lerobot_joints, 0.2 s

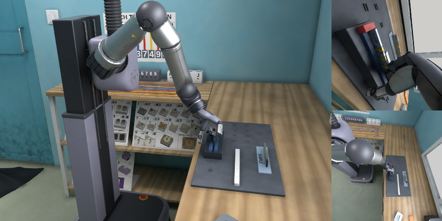R joints 133 20 15 126 -136 -51 109, 463 -192 41, 3 -42 -91, 100 3 2, 19, tips 19 -1 105, 17 24 67, 5 37 62, -8 34 55. Torso joints 686. Base. Camera 565 -1156 537, -25 90 -37, 97 26 -3
{"j1.pos": 133.5, "j2.pos": 19.6, "j3.pos": 15.0, "j4.pos": 126.4, "j5.pos": -135.7, "j6.pos": -50.8, "j7.pos": 109.3, "grip.pos": 24, "thumb_x.pos": 18.5, "thumb_y.pos": -0.9, "thumb_z.pos": 104.7, "index_x.pos": 17.0, "index_y.pos": 24.4, "index_z.pos": 67.2, "middle_x.pos": 5.4, "middle_y.pos": 36.9, "middle_z.pos": 62.0, "ring_x.pos": -8.4, "ring_y.pos": 34.0, "ring_z.pos": 55.2, "t1.pos": 686.4, "forward.pos": 0.0, "left.pos": 0.0, "turn_left.pos": 0.0}

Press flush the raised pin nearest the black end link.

{"j1.pos": 133.2, "j2.pos": 19.0, "j3.pos": 14.9, "j4.pos": 126.4, "j5.pos": -134.7, "j6.pos": -50.5, "j7.pos": 108.7, "grip.pos": 26, "thumb_x.pos": 18.6, "thumb_y.pos": -0.6, "thumb_z.pos": 105.0, "index_x.pos": 16.4, "index_y.pos": 29.3, "index_z.pos": 75.8, "middle_x.pos": 5.4, "middle_y.pos": 36.9, "middle_z.pos": 62.1, "ring_x.pos": -8.4, "ring_y.pos": 34.0, "ring_z.pos": 55.2, "t1.pos": 685.5, "forward.pos": 0.0, "left.pos": 0.1, "turn_left.pos": 0.0}
